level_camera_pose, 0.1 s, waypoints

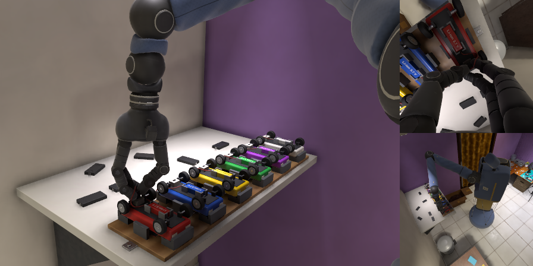R -120 349 676, -5 99 -9, -95 -8 -30, 0, tips 0 -4 173, 15 18 179, -15 3 175. Base. Camera 1231, 1 31 95, 100 -3 0
R470587419495599491405492470000t500500500i500500500m500500500 B500500500

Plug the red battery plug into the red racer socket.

Rt500526484i500470486m500483491
